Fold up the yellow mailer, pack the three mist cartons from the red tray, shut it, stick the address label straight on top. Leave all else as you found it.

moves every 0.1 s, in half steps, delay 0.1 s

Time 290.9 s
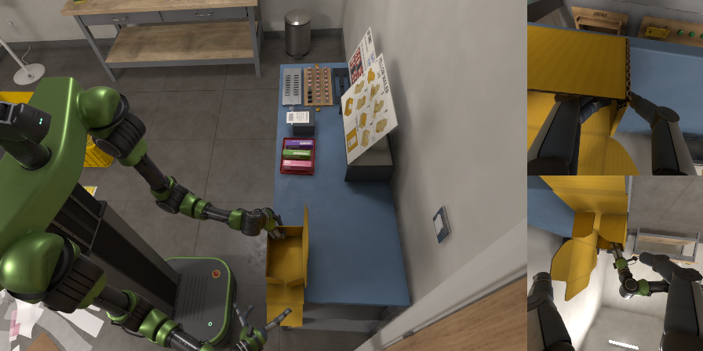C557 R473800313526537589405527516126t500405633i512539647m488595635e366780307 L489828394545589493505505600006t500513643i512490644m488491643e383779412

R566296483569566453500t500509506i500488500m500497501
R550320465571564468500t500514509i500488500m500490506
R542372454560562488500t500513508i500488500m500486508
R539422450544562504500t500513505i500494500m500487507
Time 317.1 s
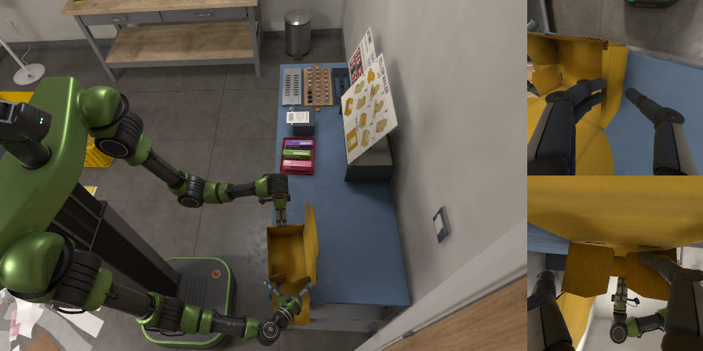C557 R497829343506546589401517498126t500407635i512543646m488602630e396775302 L490817400502590457497543590028t500523645i512478646m488478647e404774414

R498508518
R500512510 L498506500i500500501m500502499
R499512506 L499502498
R500514502i500500499m500506494 L499498498
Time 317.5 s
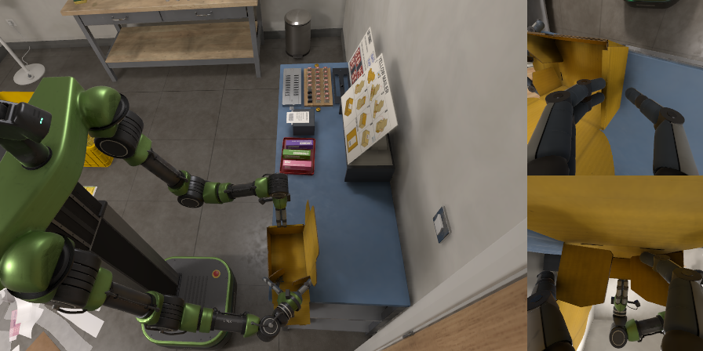C557 R497830345506546589401516498126t500407635i512542647m488602629e396775303 L490817400502590457497543590028t500523645i512478646m488478646e404774414

R498516501 L499494498502500500500
R498516501m500504496 L498494500i500499501m500500501
Rm500500499 Li500498501m500499501
R498514500499500498500i500500501m500498502 Li500499500
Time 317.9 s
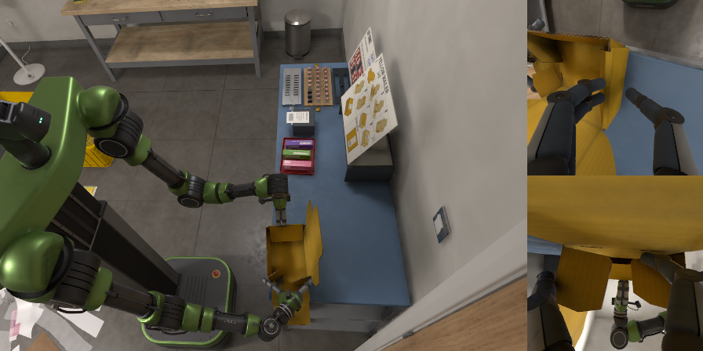C557 R497831346506545589401515499126t500407635i512543646m488607625e397775303 L489816400501591458497542591028t500523645i512478647m488479646e405774414

Ri500500502m500498502 Li500500499
Ri500500503m500503497 Li500500499
Rt500502502i500499503m500503497
Rt500504503i500499503m500502498
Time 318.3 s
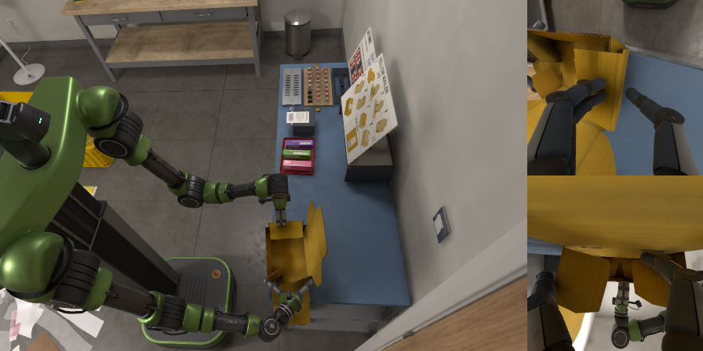C557 R497831345505544589401514499126t500406635i512543647m488606626e398775303 L489816400501591458497542591028t500523645i512478647m488478647e405774414

R495514503t500502502
Rt500500501i500498501m500498502
R497518505t500499499i500498499m500497503
Rt500499499i500498498
R499518506i500498497
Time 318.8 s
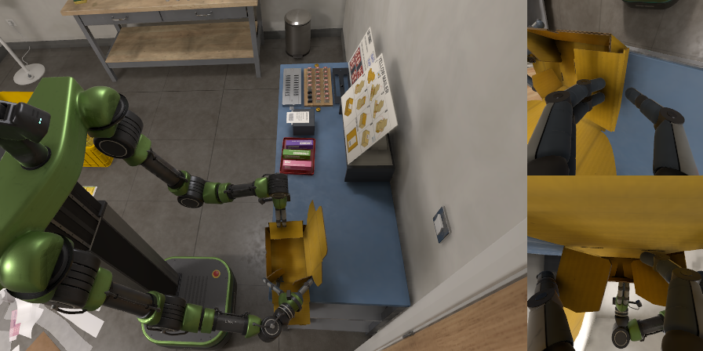C557 R497831345505544590401514499126t500406635i512543647m488605627e398775303 L489816400501591458497542591028t500523645i512478647m488478647e405774414

Lm500499499
hold
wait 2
Rt500510507i500495504m500490509 Lm500500501
Rt500513508i500492504m500488510
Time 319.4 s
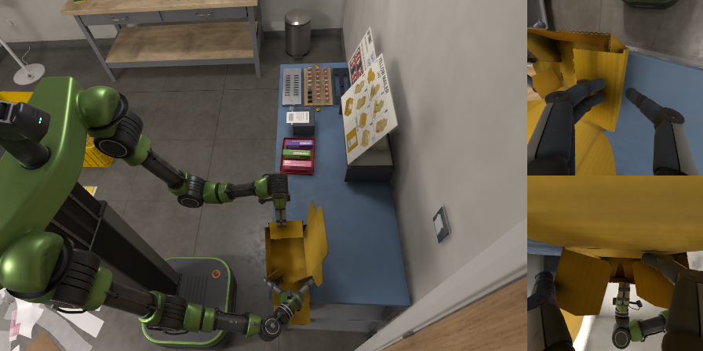C557 R497831346505544590401514499126t500405634i512544644m488606626e398774303 L489816400501591458497542591029t500523645i512478646m488478646e405774414

Ri500492504
Ri500492504
Ri500490502
hold
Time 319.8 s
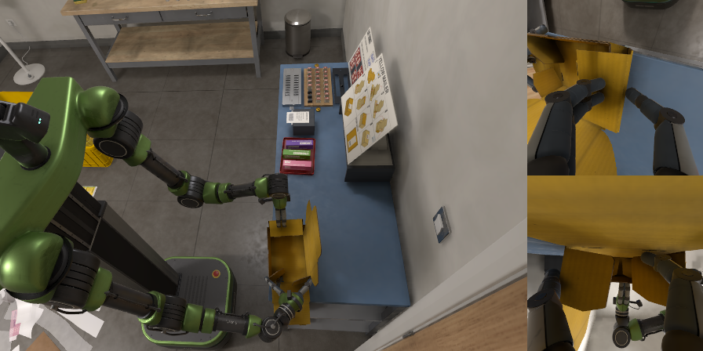C557 R497830345505544590401514499126t500414640i512544648m488598633e399774303 L489816400501591458497542591029t500523646i512478646m488477647e405774414

Ri500489499
hold
hold
Rt500512504i500499497m500489507
Rt500511504m500488508
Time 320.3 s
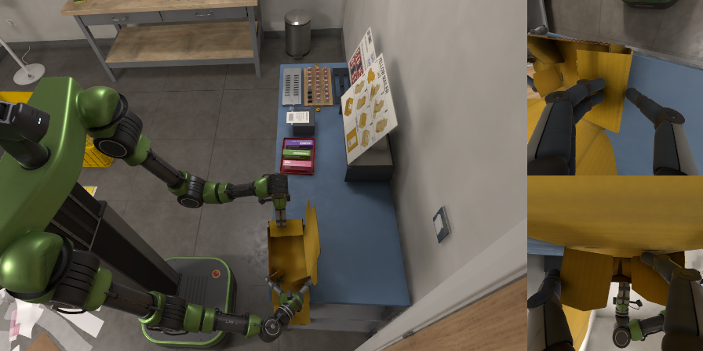C557 R497831345505544590401513499126t500414640i512543647m488597633e399774303 L489816400501591458497542591029t500523646i512478646m488477647e405774414

Ri500499497 Lt500499500
Ri500497499
Ri500495501
Ri500493503 L500500500
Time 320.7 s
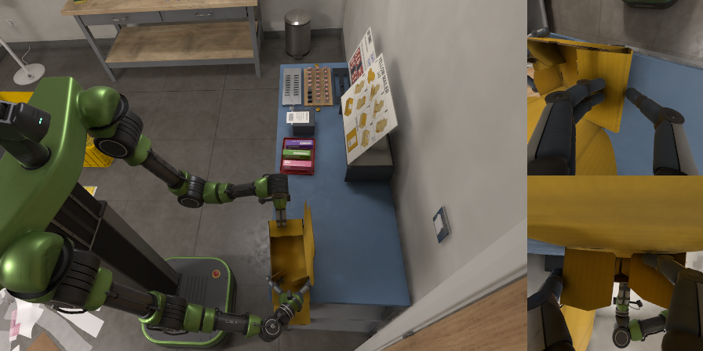C557 R498831346506544590401514499126t500420642i512544644m488594635e398774303 L490816400501591458497542591029t500523646i512478646m488477647e405774414

Ri500492504
hold
hold
hold
